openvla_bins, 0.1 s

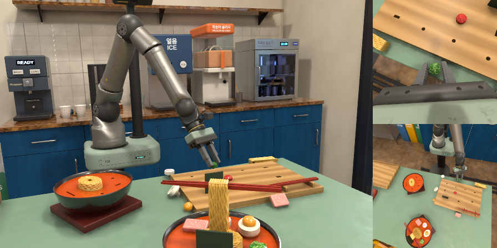R 95 134 1060, 43 87 -24, -70 15 -70, 30. Base. Camera 1224, -3 -98 -19

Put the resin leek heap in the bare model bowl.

128 128 128 128 128 128 0 128 128 128
